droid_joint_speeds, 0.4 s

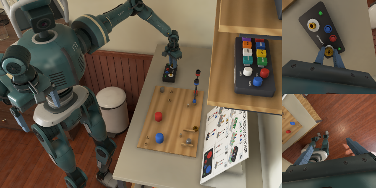R joints -8 131 42 110 -41 98 -138, 321 -265 533, 0 0 -100, 0 -100 0, 110. L joints 41 93 -93 69 -62 43 34, 213 684 51, 1 1 -100, -94 33 0, 27. Torso joints 497. Base. Camera 931 -518 1152, -46 55 -69, 80 59 -6

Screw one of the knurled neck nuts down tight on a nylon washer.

[0.00, 0.00, 0.00, 0.00, 0.00, 0.00, 0.00, 0.00, -0.04, -0.01, 0.05, -0.01, -0.02, 0.03, -2.07, 0.88, 0.000, 0.000, 0.000, 0.000]
